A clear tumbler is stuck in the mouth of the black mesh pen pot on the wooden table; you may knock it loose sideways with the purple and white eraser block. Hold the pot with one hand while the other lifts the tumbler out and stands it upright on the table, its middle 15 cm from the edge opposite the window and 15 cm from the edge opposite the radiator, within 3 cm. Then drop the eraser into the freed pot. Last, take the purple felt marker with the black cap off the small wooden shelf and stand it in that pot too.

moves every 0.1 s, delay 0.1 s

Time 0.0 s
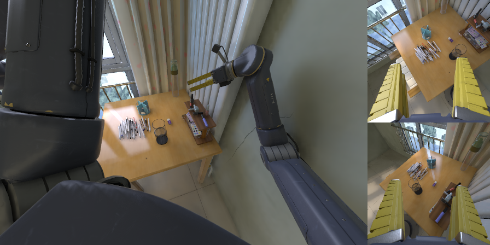C548 R514573380430556543562518577110e583601301 L397568350513576564598500481110e455477343

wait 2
R498501500501499500500
R495502499502497501500
R491504498504496501500e500504498
R488504497505494502500e501505497
R485505496507493502500e500507496
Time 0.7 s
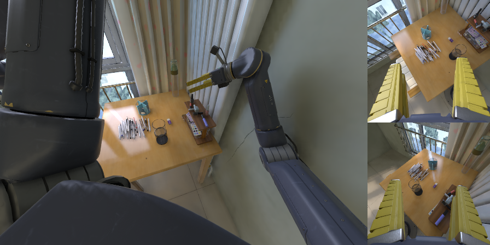C548 R511574380427554542558515580110e582602300 L397568350513576564598500481110e455477343

R482506495508491503500e498510495
R479508493509490504500e498512494
R476508492510489506500e498513493
R474507491512489507500e498515491
R472506489513489509500e498516490
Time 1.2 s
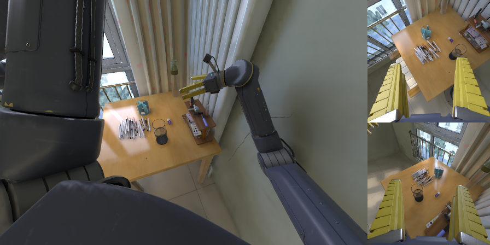C548 R500577377417543537543505590110e582607298 L397568350513576564598500481110e455477343

R471505488513490510500e497517489
R471505487513491512500e496518488
R471504486513492514500e496519487
R473503486513493516500e496520486
R475502486512496517500e495520485
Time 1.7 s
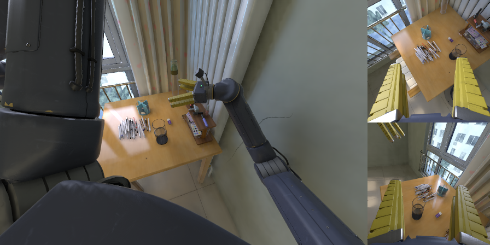C548 R486580371406518530528490595110e580615293 L397568350513576564598500481110e455477343

R478503488511498517500e495521484
R481504490509501517500e494521483
R484506494507504518500e494521482
R487509496505507517500e494522481
R491512499503510516500e494521480
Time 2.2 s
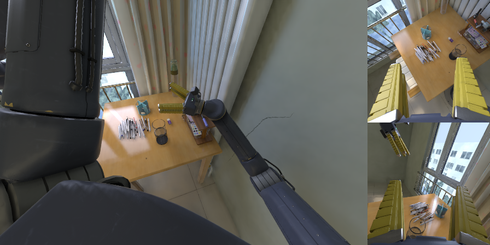C548 R475581366406484531534483593110e578625285 L397568350513576564598500481110e455477343

R494517502501512514500e494521480
R496524504499514512500e493520480
R498530506496516509500e493520479
R499536506494517506500e493518479
R500541505492517503500e494517480
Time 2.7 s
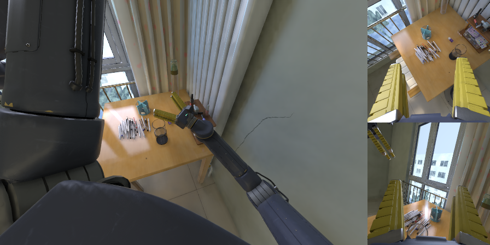C548 R473595368423467555560494580110e574637273 L397568350513576564598500481110e455477343

R500548504490516500500e494516480
R500552502488515498500e495514481
R499557499487514495500
R499557495487513494500e496512483
R498556492487511492500e495511484
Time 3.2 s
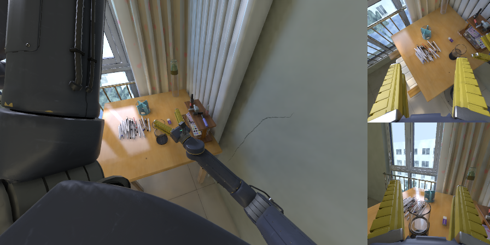C548 R473618368438481576577504564110e571643265 L397568350513576564598500481110e455477343

R498555489487509491500e496509486
R497552486487508490500e497507488
R498548485488506490500e497507489
R497544484489504491500
R498539484490503492500
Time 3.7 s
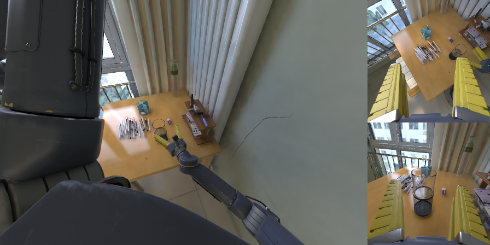C548 R472645362448507585586504552110e569648257 L397568350513576564598500481110e455477343

R498532485492502492500e498504493
R498525488493501493500
R499519491495501495500
R500512494497501497500
R500507496
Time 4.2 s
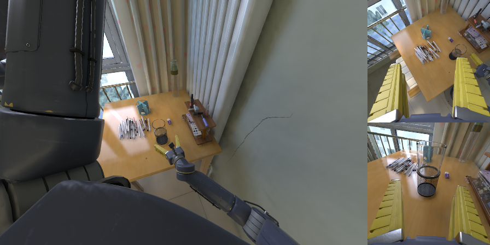C548 R471659355453523585587500549110e568650254 L397568350513576564598500481110e455476343

hold
R500500500499500500500
hold
hold
R497502504 L500505505
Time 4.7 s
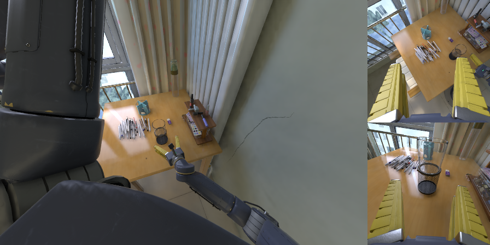C548 R471660355453524585588500548110e568650253 L397568350513576564598500481110e455477343

R494504510500500500496 L501512510499500499500
R489508519 L503523519498500498500
R485510526500500500494 L507531524497500498500
R482512531 L513539527496499498500
R483512530 L517541526497498498500e515530520
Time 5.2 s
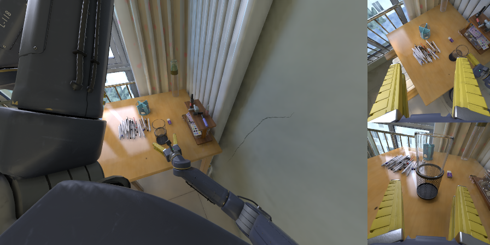C548 R466663363453524585587500548107e562649258 L399579358515578561598496481110e456482348

R489508519 L513528516498498499500
R496503507e499493512 L506511506
R500500500e509492513 L501500500500499500500
R497502506e502491514 L508511505499498499500
R491506516 L520528513497497499500
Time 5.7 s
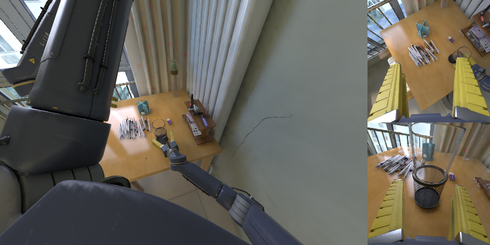C548 R462666370453524585588500548104e557645265 L403588364514579560599494484110e460490353

R490506517 L522530513497497499500
R495504510e495491513 L512516507
Re506491513
R500500502e506491513 L506505502499499500497
R496503507 L521521508497497499500
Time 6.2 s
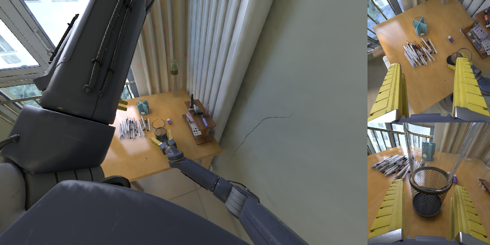C548 R459668375453524585588500548104e554640273 L410598368513581557599492488110e467497355

R494503511 L535534511495494499496
R495503510 L542537511493493500500e555528496
R497501506 L546534507492493501500e563527489
L549532504492493501500e565524481
L550530502492492501500e564520474
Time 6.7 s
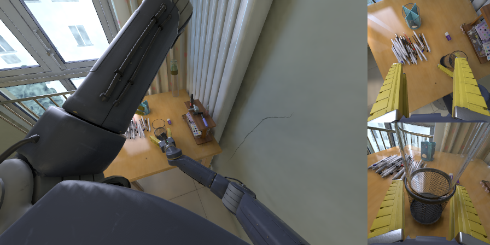C548 R457669379453524585588500548104e550639275 L431615373507587549600492500106e494509352

L551528500491492502500
L550526498491493503500
L546524496492493504500
L539520496494495504500
L528514496495497503500e520499480
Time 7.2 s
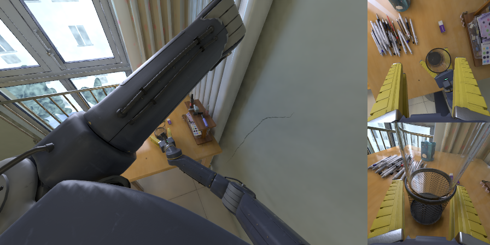C548 R457669379453524585588500548104e550639275 L454627371498593537599497513106e517515338

L516509498497498502500e505492491
L507504499
L502501500
hold
hold
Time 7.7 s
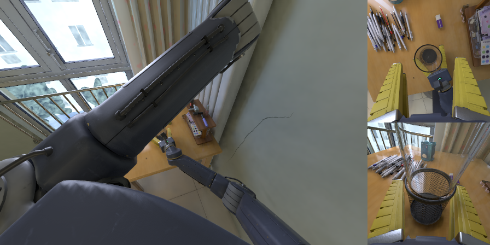C548 R457669379453524585588500548104e550639275 L460631371494594534599500516106e522515332

hold
R500500500500500500460 L500506502
R500500500500500500460 L499513505
R500500500500500500460 L498523508
R500500500500500500460 L498529511
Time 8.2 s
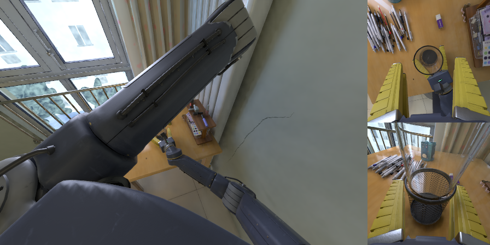C548 R457669379453524585587500548099e550639275 L460634372495594534599500516106e522517334

R500500500500500500460 L499529511
R500501500500500500460 L499524509
R500500500500500500490 L499516505
R500500500500500500490 L499510503
R500500500500500499490 L500504502
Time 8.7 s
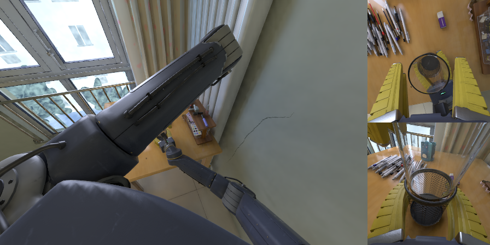C548 R457669379453524585587500548073e550639275 L459646376495594534599500516106e520529340

L500501501
hold
L500500500500500500460
L500500500500500500460
L500500500500500500460
hold
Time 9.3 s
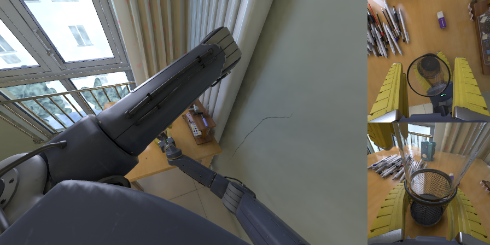C548 R457669379453524585588500548072e550639275 L459647377495594534599500516106e520529340

L500500500500500500460
L500500500500500500460
L500500500500500500460
L500499500500500500490
L500499500500500500490
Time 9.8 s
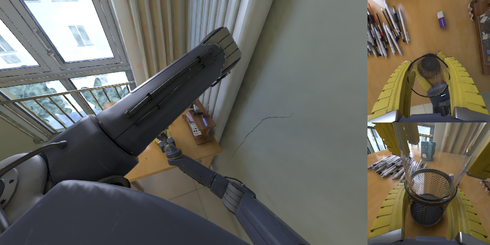C548 R457669379453524585588500548072e550639275 L459647377495594534599500516071e520529340

L500499500500500500490
hold
L500498500
L500496500
L500492499
L500489499
L500485500
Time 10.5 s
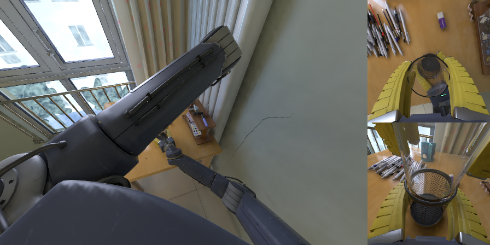C548 R457668379453524585587500549072e550638275 L459646377495594534599500516070e520529340

L501480500
L501476500
R502510500500500500500 L501473500e499474492
R499500500 L500482499
L500490500
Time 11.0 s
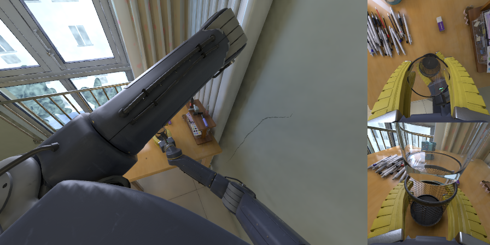C548 R457669379453524585587500549072e550639275 L459637377495594534599500516070e520521338

hold
L500498500
hold
hold
L497498498
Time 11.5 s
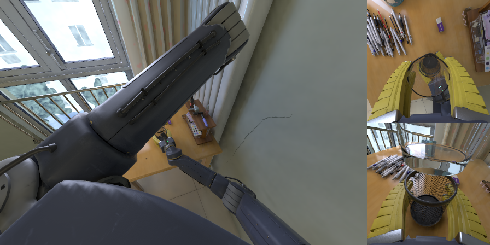C548 R457669379453524585587500549072e550639275 L459635377495594534599500516070e519518337

L491496495
L481495490500498500500
L471495485500497500500
L462498480500496500500
L457503476500496500500
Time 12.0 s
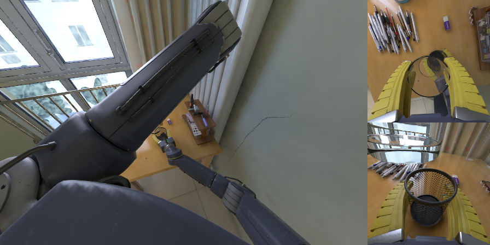C548 R457669379453524585587500549072e550639275 L450634372494594534598500518070e516518340

L455510475499495500500
L456516475499494500500e468528531
L457520475500493501500
L459523475500493501500
L458524475500492500500
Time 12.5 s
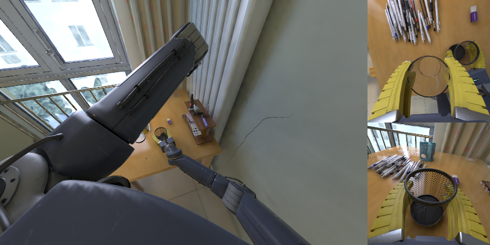C548 R457669379453524585587500549072e550638275 L425642359490594533596500529070e496533358

L458524475500492500500
L459524475500493500500
L460524476500494500500e452538518
L462526478500495500500
L465526479499496500500
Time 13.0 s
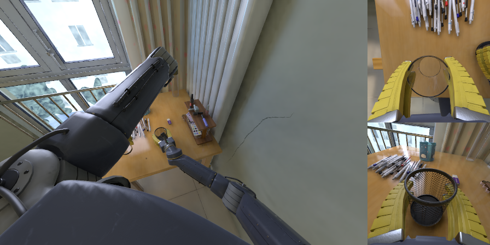C548 R457669379453524585587500549072e550638275 L406654348486594532592500539070e476548367

L472525483
L479523487500499500500
L488519492
L493514496
L498509499
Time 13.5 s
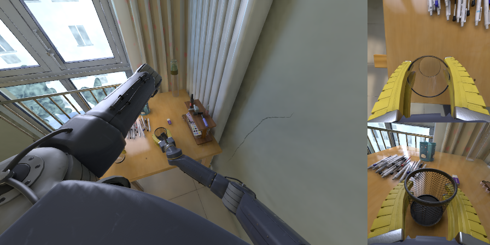C548 R457669379453524585587500549072e550639275 L395666341486594531591500542070e459563370

R500500500500500500520 L499505500500500500524
L500502500
hold
hold
hold
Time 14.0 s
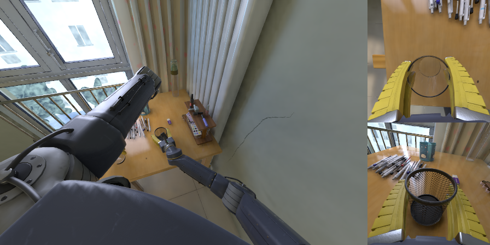C548 R457669379453524585587500549099e550639275 L394668341485594531591500542083e458566370

hold
hold
hold
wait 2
R503498495500500500504 L501495498500500500505e503498500
R506495489500500500508 L502487496500500500510e503493501
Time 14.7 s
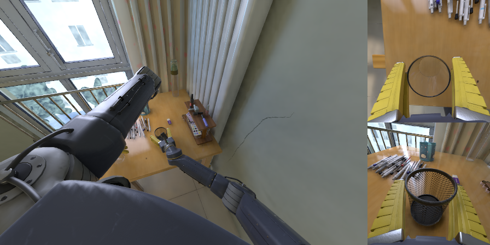C548 R457669379453524585587500549099e551639275 L394667341486594531591500542097e458566370

R512491479 L503475493
R516487472500500500495 L505467492
R521485467499501499500 L508465497500500500495
R524484467498503499474 L511469506499500499480
R528483469496507499500 L516479522499501499500e532470495
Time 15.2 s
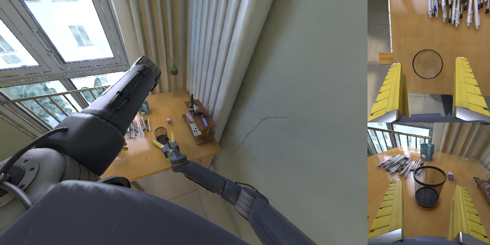C548 R464663366454526585588500548107e563641270 L397654339485594531591500542107e459556371

R531483470494509498460 L521489536499502499470e544475491
R534484473492511497461 L525497546498502500500e550478488
R537485475491512497460 L527500551498502500465e548480486
R538486476490512497467 L530502551499502501500
R539486477489512497473 L532503551500502502479
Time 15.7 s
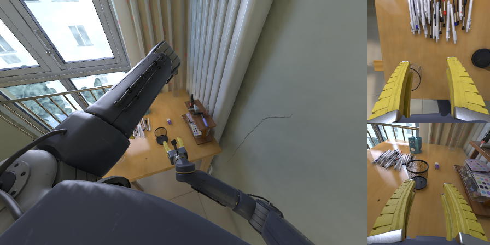C548 R481655352470538588595502532056e573646260 L409650359488595529592500539073e479543366

R537487478489511497500 L533505550
R534487480490510497500 L534505549501501502486e532493485
R526490485492507498500 L535507547501501502500e531498485
R517493490495505499500 L537508546502502503491e529501485
R509497496497503499500 L538509544503502503500e525503486
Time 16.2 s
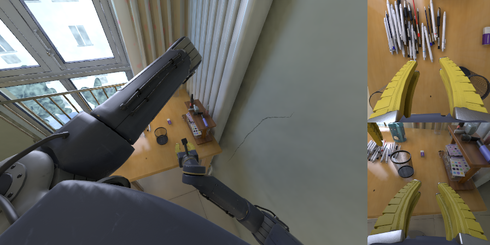C548 R498649341485553583599502517037e575650250 L428653386485594530593503537044e499538357

R503499499 L540510542504502503500
L542512541505501503500
L544513539505501502500
L546514536505501501500
L546514533505501500500
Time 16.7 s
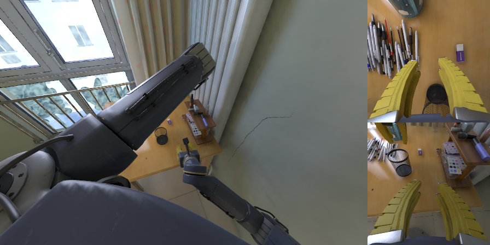C548 R499648341486554583599502515037e574651250 L448659405482591537593504535044e507541352

L546515528505500499500e513512492
L542514523504500498500e510511493
L533511515
L521506510502500499500
L511503505
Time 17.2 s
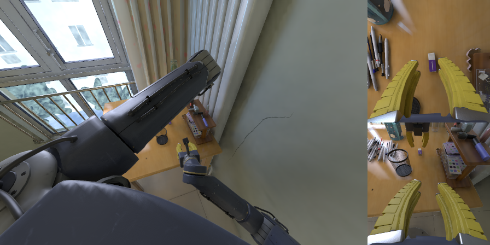C548 R499648341486554583599502515037e574651250 L468665416483589542594501535044e512545349

hold
hold
hold
hold
L498505502
L497511504
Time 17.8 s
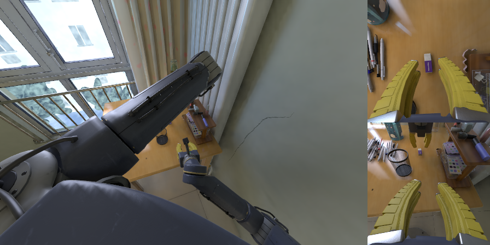C548 R499648341486554583599502515037e574651250 L470666417484589543593500536044e513545349

L496518506
L496522508
L495521509
L495518508e494520504
L498512506e500517499
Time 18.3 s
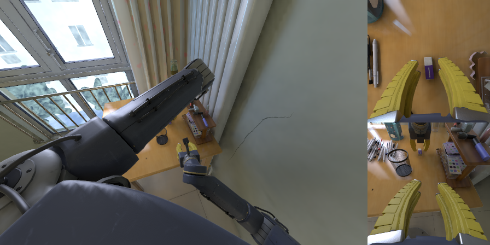C548 R499648341486554583599502515037e574651250 L468674420483589542593501536044e508553352

L500507503e502513498
L500503502e502506498
hold
L500500500
hold
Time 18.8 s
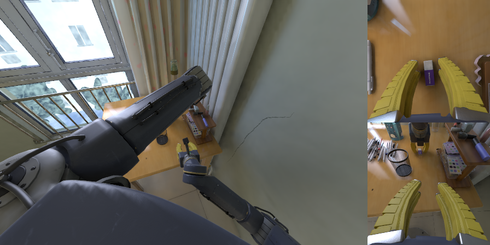C548 R499648341486554583599502515037e574651250 L468678422484589543593500535044e508558352

L500500500500501500472
hold
hold
hold
hold
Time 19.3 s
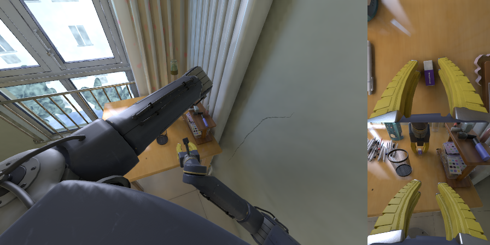C548 R499648341486554583599502515037e574651250 L468678422484589543594500535035e508558352

hold
hold
L500500500
L500499500
L500494499
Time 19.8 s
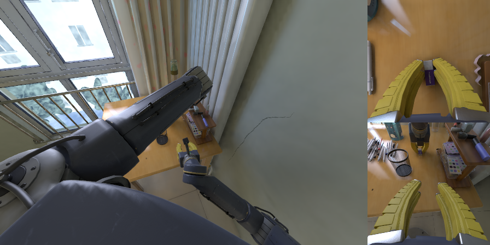C548 R499648341486554583599502515037e574651250 L468678422484589543594500535020e508558352

L500487499
L500476496500500499500
L498468493500501498500
L494466487501504497500
L491469481502507496500
